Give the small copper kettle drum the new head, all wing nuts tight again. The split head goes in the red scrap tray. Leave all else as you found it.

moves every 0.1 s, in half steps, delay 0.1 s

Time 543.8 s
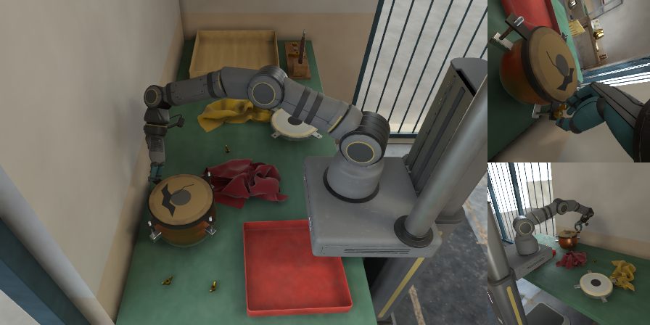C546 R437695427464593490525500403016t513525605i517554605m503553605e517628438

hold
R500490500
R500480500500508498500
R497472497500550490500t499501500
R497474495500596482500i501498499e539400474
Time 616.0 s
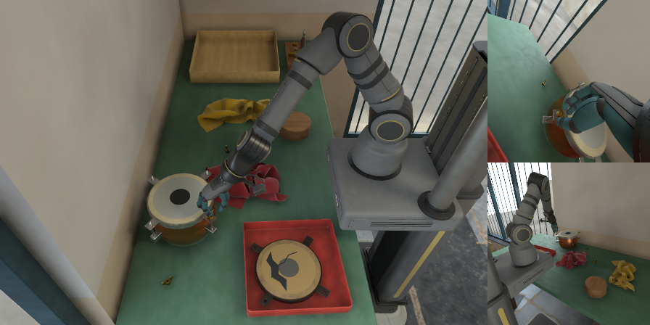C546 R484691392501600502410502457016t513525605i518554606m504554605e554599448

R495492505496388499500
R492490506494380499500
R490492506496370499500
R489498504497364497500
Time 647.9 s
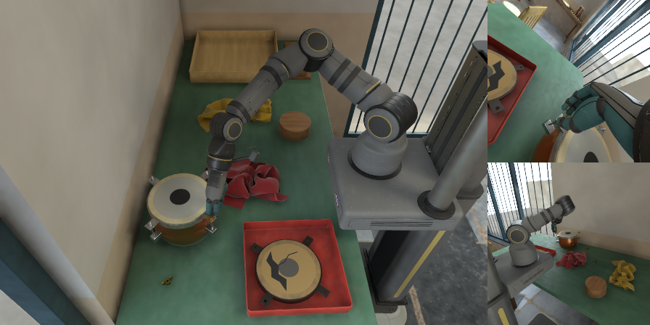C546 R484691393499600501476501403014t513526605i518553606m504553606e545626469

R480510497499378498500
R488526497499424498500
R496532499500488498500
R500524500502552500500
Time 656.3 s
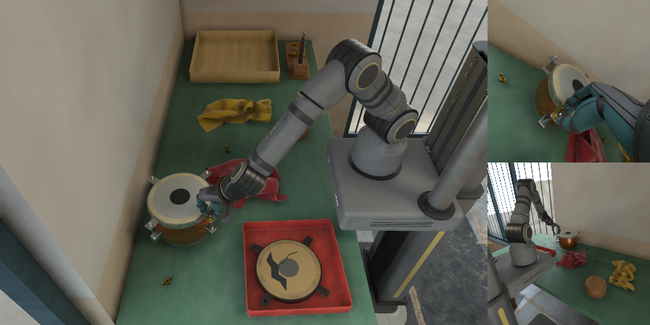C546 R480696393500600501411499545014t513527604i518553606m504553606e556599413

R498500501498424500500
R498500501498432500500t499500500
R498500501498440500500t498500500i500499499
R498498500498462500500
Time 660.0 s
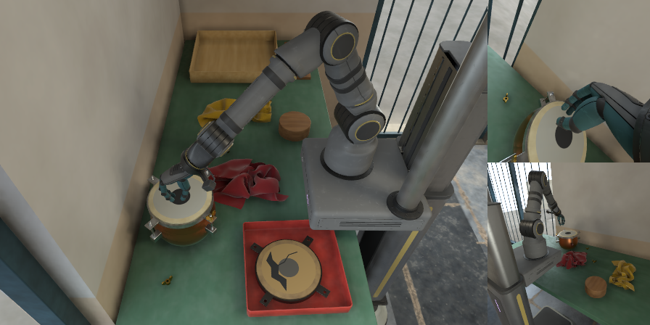C546 R460679394500600500400500505014t513526605i518552605m504553606e545591425

R494500527500494500500t500496500i499505501m500504500
R487498556500486500500
R477500599500476500500i500504500
R468500628500470500500
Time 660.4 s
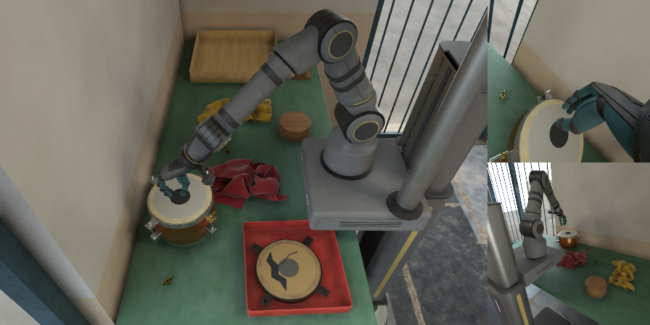C546 R458679402500600500400500498021t513523605i517556606m504556606e545590430

R463502649500466500500
R461502655500462500500
R461512655498460500500
R462528651498458501500e482578664
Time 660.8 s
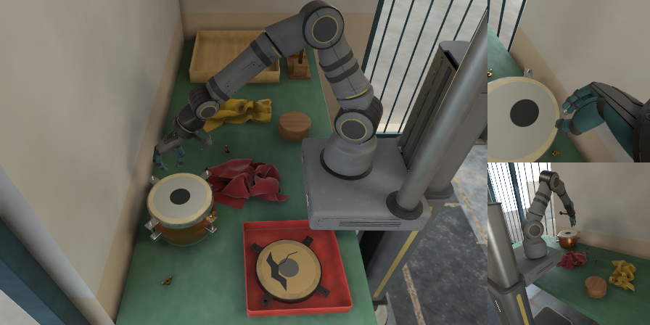C546 R451680427501600500403501476022t513522605i518557605m504557606e542595450

R468568626498458501500e475602650
R477606597500458502500
R486638567500460500500
R490648551502462500500
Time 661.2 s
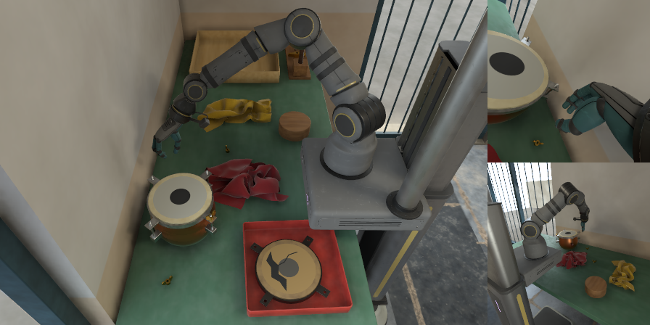C546 R446696446501600499412500452022t513522605i518557605m504557606e537614474

R494642542500466500500
R494626535500470502500
R496598528500476502500
R497570520501482502500
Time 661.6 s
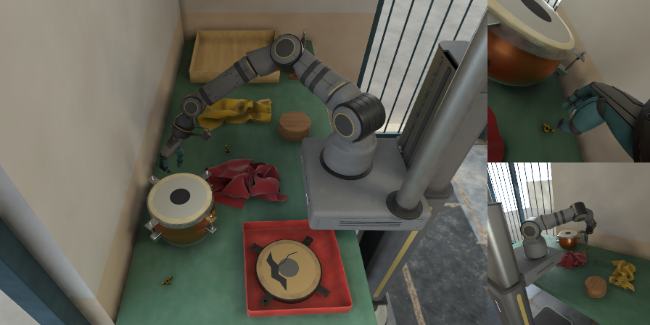C546 R445719453501600499423500436022t513522605i518557605m504557606e532636481

R500538510502490500500
hold
hold
R500500500
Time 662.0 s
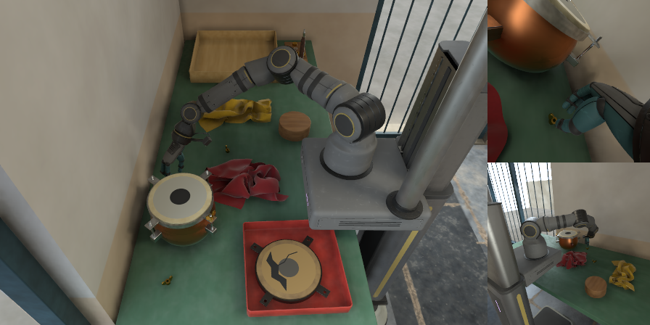C546 R445724454500600500426500433022t513522605i518557605m504557606e531641482

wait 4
R500498498
hold
hold
hold
R498516500500492500500
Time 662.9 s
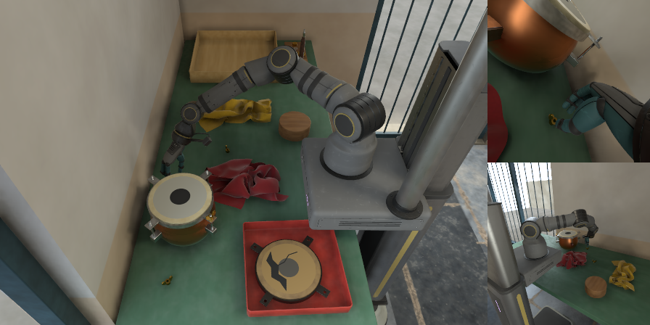C546 R445724454500600500426500433022t513522605i518557605m504557606e531641482

R498532501500486500500
R498542500500486500500
R498538500500490500500
R500530500
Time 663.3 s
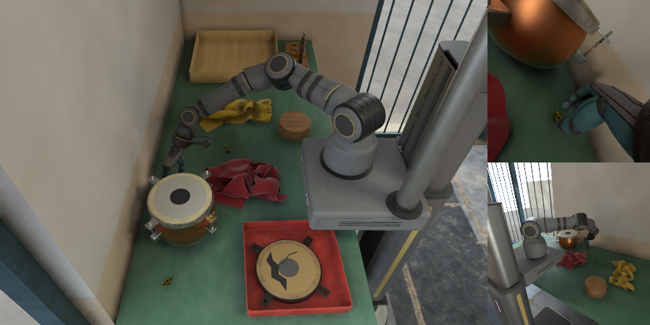C546 R445729454501600500431500428022t513522605i518557605m504557606e530646481

R500524502
hold
R500506500
hold
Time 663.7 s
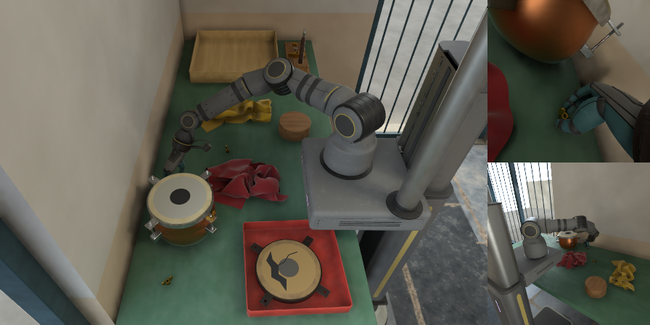C546 R445733454500600500432500427022t513522605i518557605m504556606e529649480

hold
Rm499500500
Rt500504500i500498500m499497500
Rt500506500i500496500m500495500
Ri500496500m500494500
Rt500506500i500495500m500494500
Rt500506500i500495500m500494500
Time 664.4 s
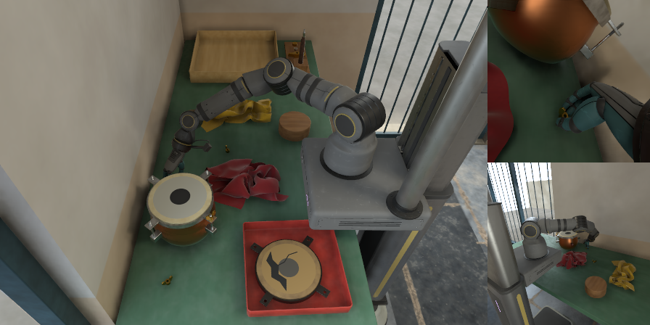C546 R445733454500600500432500427014t513526605i518553605m503552606e529649480

Rt500506500i500495500m500494500
Rt500502499i500495500m500499499
Rt500501499i500495500
Rt500506499i500499500m500497499
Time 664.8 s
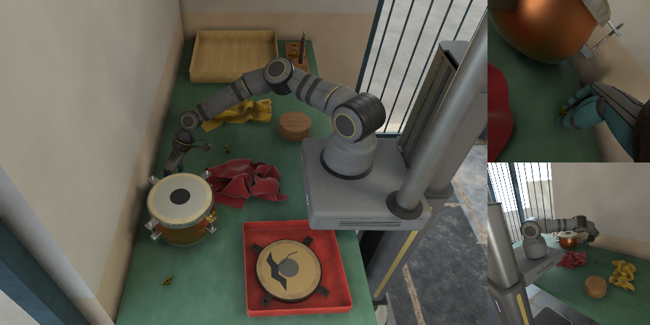C546 R445733454500600500432500427008t513528605i518548606m503549606e529649480

Rt501510498i499498499m500495499
Rt501514496i499496497m501494498
Rt501515495i499494497m501494497
R500500500m501493497
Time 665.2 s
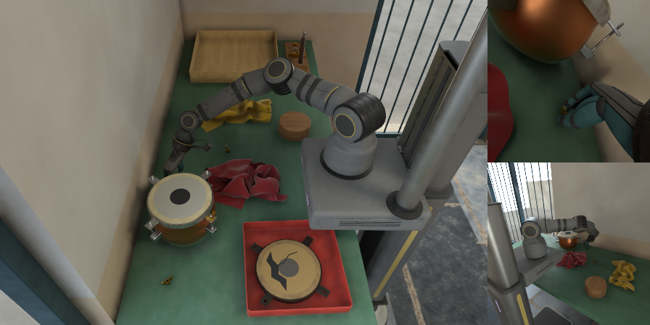C546 R445733454500600500432500427006t513530605i518548605m503548606e529649480

R500492500t500513496
R498480500
R494460499t499509497i500496499m500494498
R490438498
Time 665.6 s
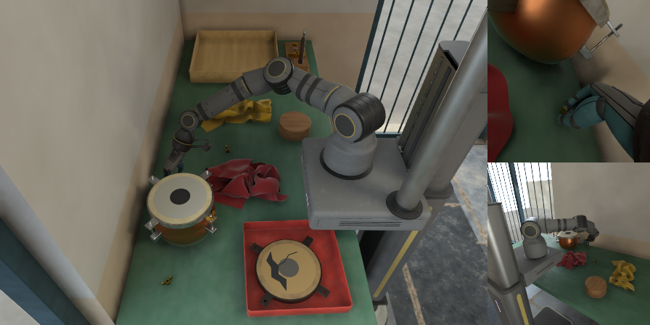C546 R445732454500600500432500427005t514531605i518547605m503549606e529648481

R486406497
R481378493e509440498
R479360495
R478356491
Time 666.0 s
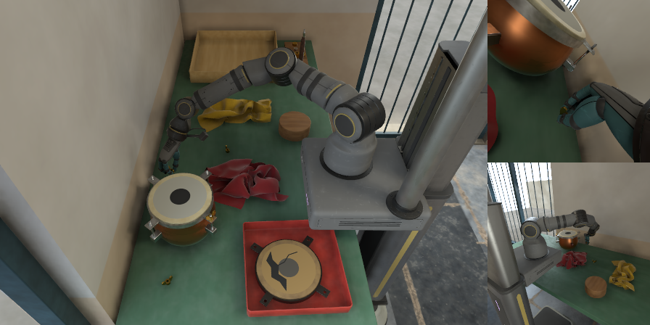C546 R442714453500600500432500427005t513530605i518548605m503549606e530637480

R477362474
R481376448t499509497
R487416415m501493497
R492458387
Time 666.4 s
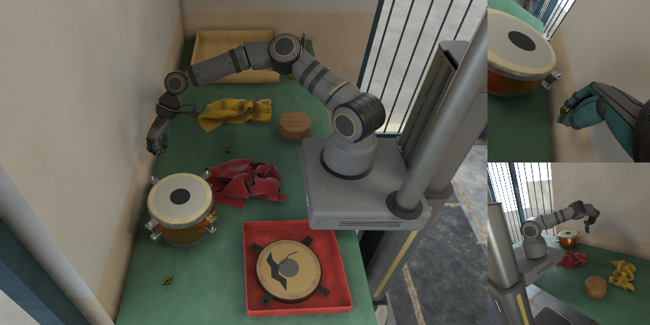C546 R438690448500600500432500427005t513530605i518547605m503549606e530626475

R488488384
R484500402
R485508435
R488516462
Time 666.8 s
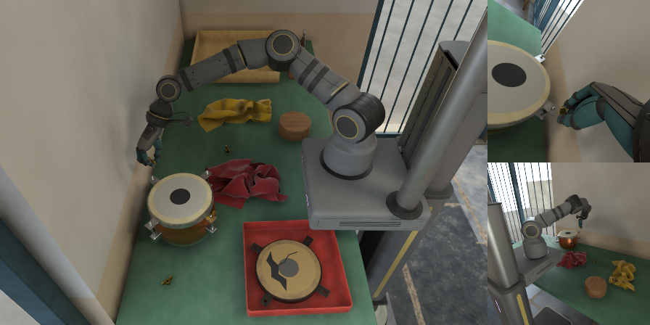C546 R436688429501600500432501427005t513530605i518547605m503549606e525623468

R495524485500500502500
R499528496
R500520500
hold
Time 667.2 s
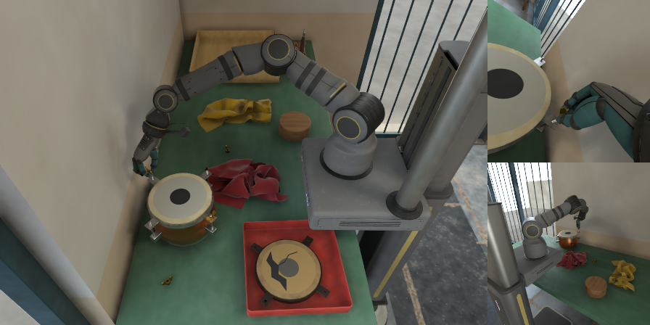C546 R435691425500600500432500427005t513530605i518547605m503549606e524624467

hold
hold
hold
Re501516513
Re501530521
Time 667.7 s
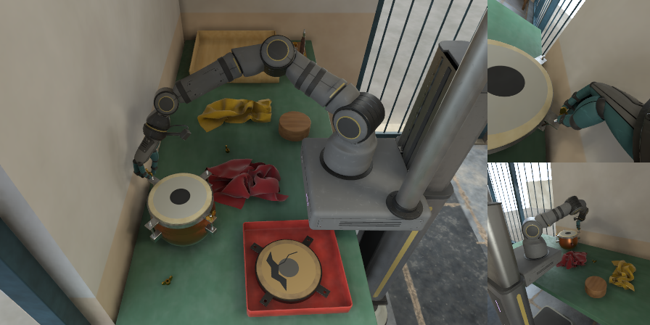C546 R435692425500600500432500427005t513530605i518547605m503549606e524626467

Re502538525
Re502532519
hold
hold
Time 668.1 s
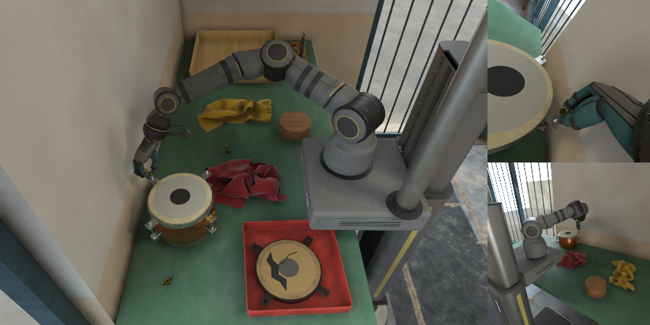C546 R435692426500600500432500427005t513530605i518547605m503549606e524631471

hold
R503500503
R505502505
R505504505
R505504505
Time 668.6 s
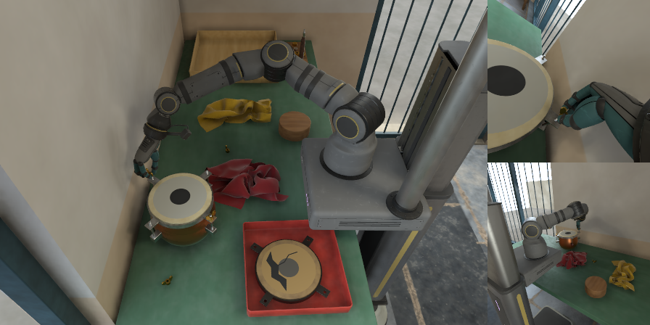C546 R436693426500600500432500427005t513530605i518547605m503549606e524631472

R503504503
hold
R502504500
R500506500
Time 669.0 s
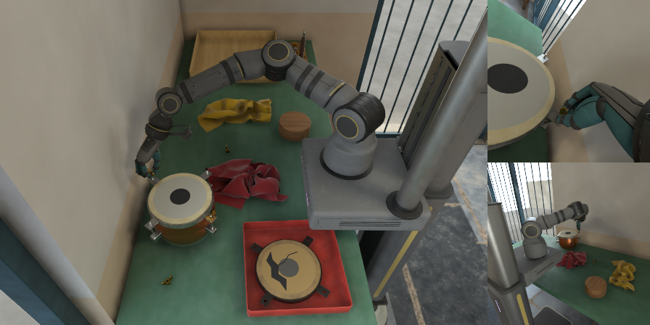C546 R436693427500600500432500427005t513530605i518547605m503549606e525631472

R500508500
R500508502
hold
R500506502t498511497m500493497
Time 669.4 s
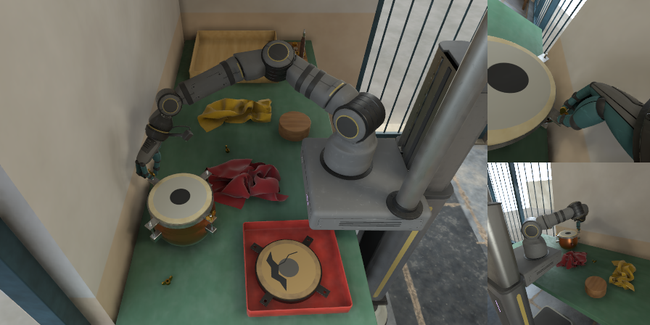C546 R436694426500600500432500427005t513530605i518547605m504548606e525632472

Rt498512496m500493496
Rt498513496i499496499
hold
Ri500496498
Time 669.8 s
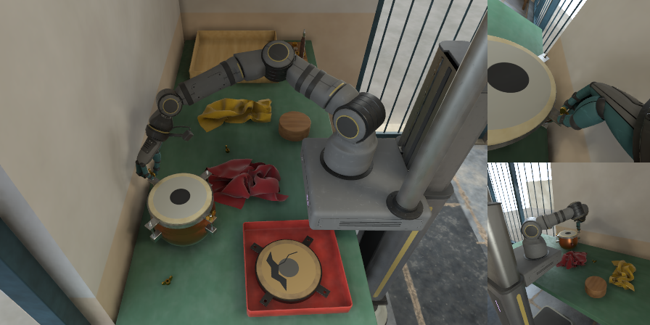C546 R436694426500600500432500427005t513530605i518546605m503548605e525632472

R496502501i500496498
R494500501
hold
R499500498t499511496i500498499
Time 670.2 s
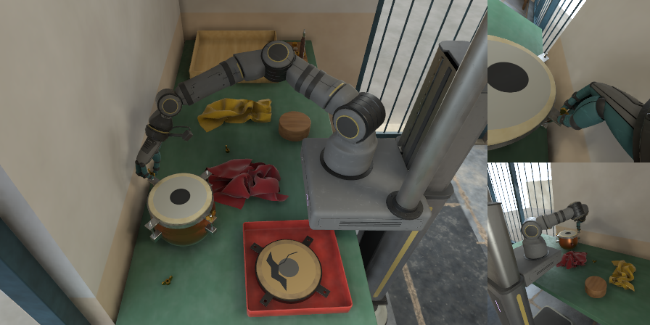C546 R436694426500600500432500427005t512530605i518546604m503548605e524632472

R503498497t499510497i500498500m501494498
Ri500499500
R504498499
R506500501t499509497i499497499
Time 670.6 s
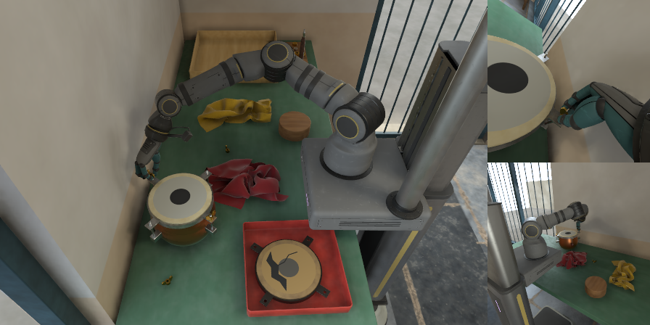C546 R436694426500600500432500427006t512530605i518547605m503549606e524632472

R506500501m500492497
R505500503
R503498505t500510497
R503500507i500495498m501491496
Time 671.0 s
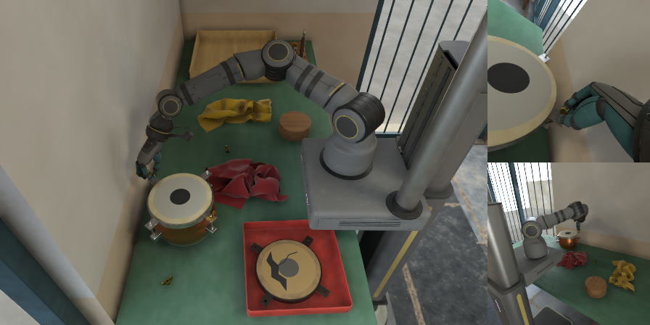C546 R436695426500600500432500427005t512531605i517547605m502549607e525631472

R500500508t500511497
R498500508
R495500505t500511496m501490495
R495500503
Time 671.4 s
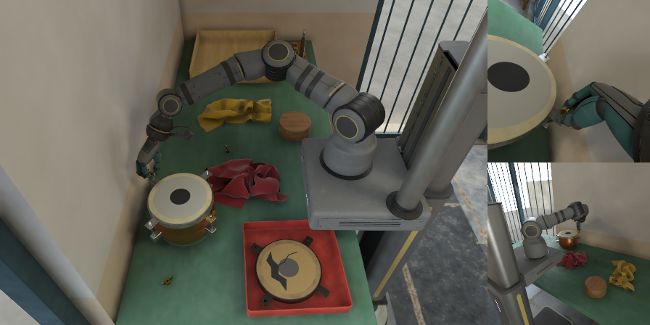C546 R436694427500600500432500427005t512531605i518547605m503549606e525632472

R494500501
R496500499
R499500498
R502502499
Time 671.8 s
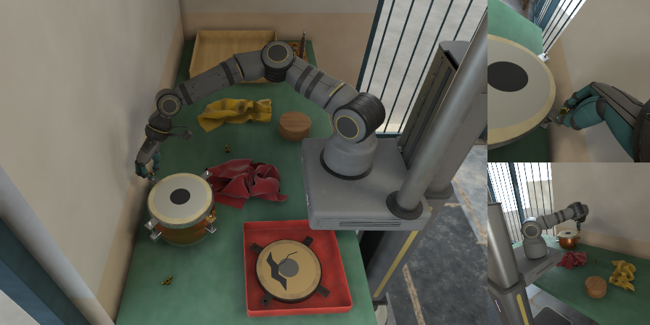C546 R436695427500600500432500427005t513530605i518546605m502548606e524632472

Rt499513496m501493497
R502500500t499509497i500499499m501494497
hold
hold
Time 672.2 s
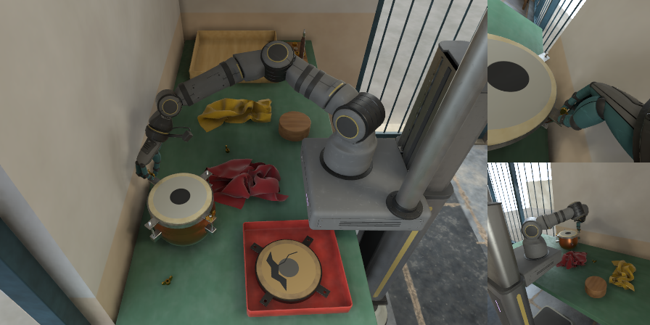C546 R436695427500600500432500427005t512530605i518547604m502548606e525632472

R500502500m501493497
R500506500
R500510500
R500508502
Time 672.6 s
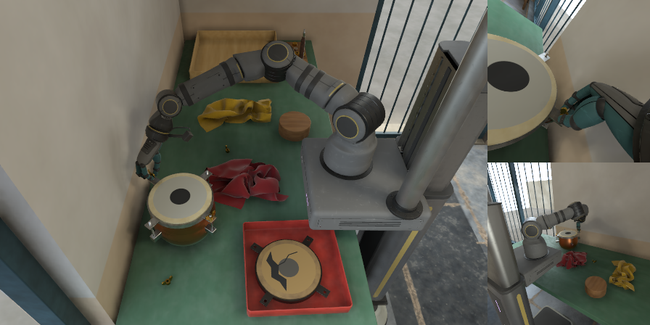C546 R436695426500600500432500427005t512530605i518547604m503548606e524632472

R500506502
R502504500
hold
hold
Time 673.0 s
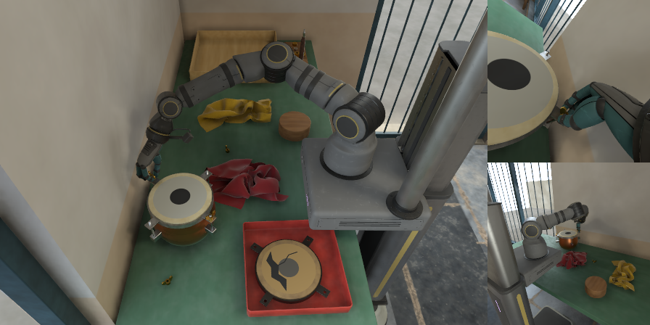C546 R436697426500600500432500427005t512530605i518547604m503548606e524632472

hold
Rt499505499i500498500m501496499
R500502502t500499500i500499500m500499500
Ri500501500m500501500
Rt500498500i500502500m500502500
Rt500498500i500503500
Rt500497500i500503500m500503500
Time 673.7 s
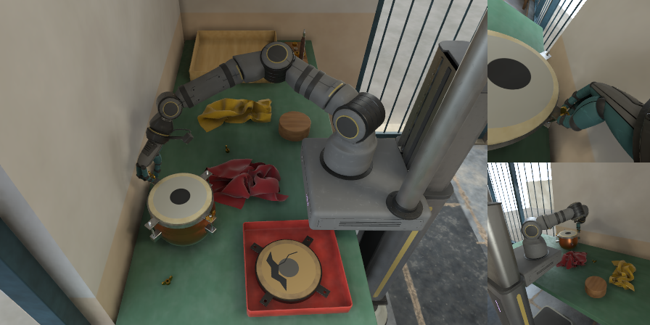C546 R436697427500600500432500427010t513528605i518549605m503551606e524633472

Rt500497500i500504500m500504500
Ri500502500m499504499
Ri500500499
Rt500499500i500498500m500501500
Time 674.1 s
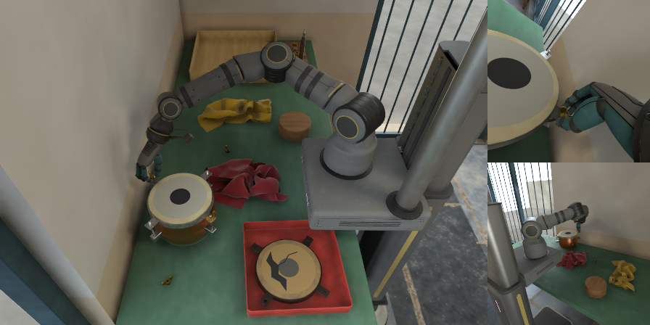C546 R436697427500600500432500427016t512525605i518552605m502554606e524633472

R500494498505510503500i500499500
R501488494516530512500i500501501
R502488492516558512500i500502501m501499500
R501492494503588503500e509380410
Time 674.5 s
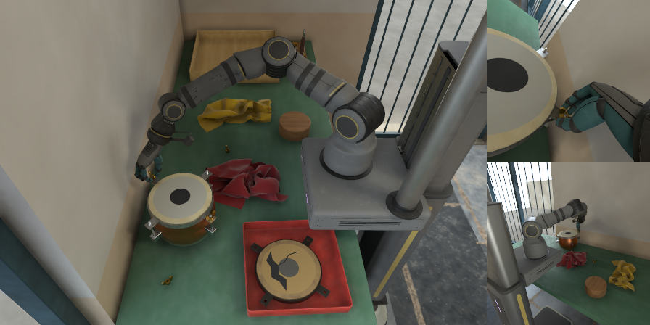C546 R436696426496600507421501439016t512525605i518552605m503555606e526623468

R496496499487610495500m501499499e502394379
R493494503479624495500t500500499
R493492504475626500500e500442362
R494490507476628505500e500466377
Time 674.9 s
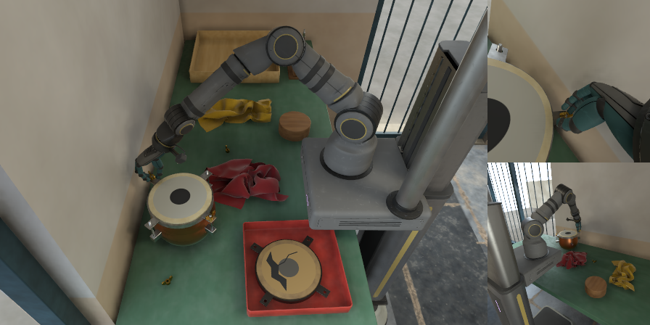C546 R436696426501600498400501504016t512525604i518553605m504554605e526607446

R496494507477626509500e497490399
R498496508481628512500t501501500e492504412
R501498506484628517500e487518425
R503498505487628520500m499498500
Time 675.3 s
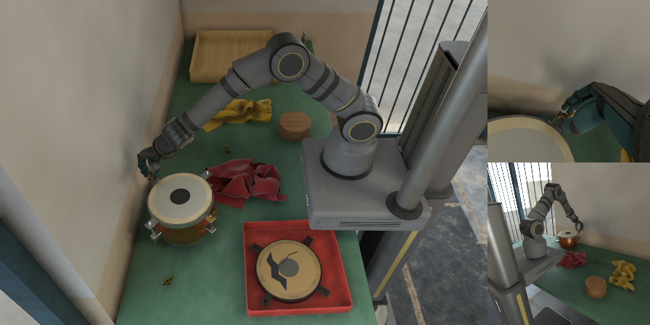C546 R435695426488598488431501572018t512524604i518553605m504555605e525606430

R505500503491626522500t501502500
R506502501494626523500
R506496499498604518500t501503500m500498499
R504486499500562510500
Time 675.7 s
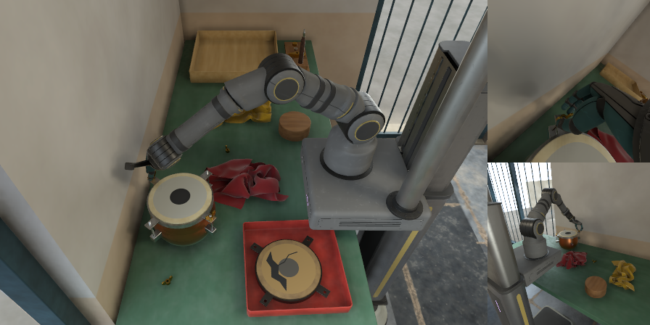C546 R435694427469595499499500600017t512524605i518553605m503554606e520615420

R502478500500498498500t502503500
R499476504503432486500
R500480502506384477500m500498499e540428555
R506488499510362474500t500499500
